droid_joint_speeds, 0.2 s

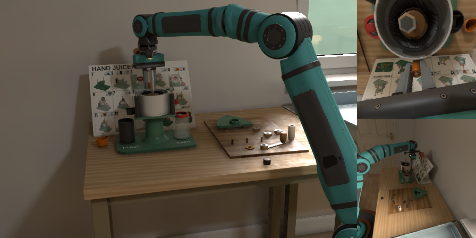R joints -32 22 71 0 87 27, 752 432 204, 0 0 -100, -9 100 0, 16. Camera -672 712 505, 92 -25 -29, -27 -96 -3

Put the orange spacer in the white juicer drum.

[0.00, 0.01, 0.07, 0.00, -0.08, 0.00, 0.91]
